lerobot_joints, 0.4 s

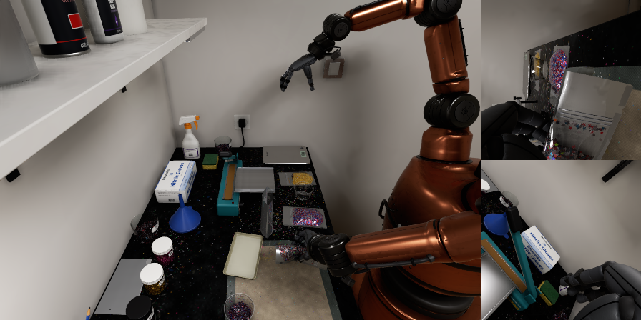R joints -8 10 -7 96 -26 39 10, 522 -237 413, 0 0 -100, 100 0 0, 81, tips 13 -10 103, 18 89 104, 3 90 105, -11 90 102. L joints 41 61 32 89 6 33 -149, 543 177 66, 50 -18 -85, 28 96 -4, 28, tips 13 -19 104, 18 -59 105, 4 -60 105, -11 -55 102. Torso joints 162. Camera 662 703 717, 6 -84 -54, -100 -5 -3
{"right_j1.pos": -8.0, "right_j2.pos": 10.0, "right_j3.pos": -6.8, "right_j4.pos": 96.3, "right_j5.pos": -25.9, "right_j6.pos": 38.5, "right_j7.pos": 10.3, "right_grip.pos": 100, "right_thumb_x.pos": 12.5, "right_thumb_y.pos": -10.3, "right_thumb_z.pos": 103.3, "right_index_x.pos": 17.8, "right_index_y.pos": 89.0, "right_index_z.pos": 104.3, "right_middle_x.pos": 3.3, "right_middle_y.pos": 89.6, "right_middle_z.pos": 105.3, "right_ring_x.pos": -10.6, "right_ring_y.pos": 89.9, "right_ring_z.pos": 102.2, "left_j1.pos": 41.5, "left_j2.pos": 60.8, "left_j3.pos": 31.9, "left_j4.pos": 88.8, "left_j5.pos": 6.0, "left_j6.pos": 33.3, "left_j7.pos": -149.0, "left_grip.pos": 34, "left_thumb_x.pos": 13.2, "left_thumb_y.pos": -19.4, "left_thumb_z.pos": 104.1, "left_index_x.pos": 17.7, "left_index_y.pos": -59.3, "left_index_z.pos": 104.9, "left_middle_x.pos": 3.6, "left_middle_y.pos": -59.8, "left_middle_z.pos": 105.3, "left_ring_x.pos": -10.6, "left_ring_y.pos": -54.9, "left_ring_z.pos": 102.1, "t1.pos": 162.0}

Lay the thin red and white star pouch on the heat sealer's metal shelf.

{"right_j1.pos": -8.0, "right_j2.pos": 9.9, "right_j3.pos": -6.8, "right_j4.pos": 96.3, "right_j5.pos": -25.9, "right_j6.pos": 38.5, "right_j7.pos": 10.3, "right_grip.pos": 100, "right_thumb_x.pos": 12.5, "right_thumb_y.pos": -10.3, "right_thumb_z.pos": 103.3, "right_index_x.pos": 17.8, "right_index_y.pos": 89.0, "right_index_z.pos": 104.3, "right_middle_x.pos": 3.3, "right_middle_y.pos": 89.6, "right_middle_z.pos": 105.3, "right_ring_x.pos": -10.6, "right_ring_y.pos": 89.9, "right_ring_z.pos": 102.2, "left_j1.pos": 41.5, "left_j2.pos": 59.4, "left_j3.pos": 32.3, "left_j4.pos": 91.1, "left_j5.pos": 6.3, "left_j6.pos": 31.9, "left_j7.pos": -148.4, "left_grip.pos": 34, "left_thumb_x.pos": 13.1, "left_thumb_y.pos": -20.1, "left_thumb_z.pos": 104.0, "left_index_x.pos": 17.7, "left_index_y.pos": -59.2, "left_index_z.pos": 104.9, "left_middle_x.pos": 3.6, "left_middle_y.pos": -59.7, "left_middle_z.pos": 105.3, "left_ring_x.pos": -10.6, "left_ring_y.pos": -54.4, "left_ring_z.pos": 102.0, "t1.pos": 162.0}
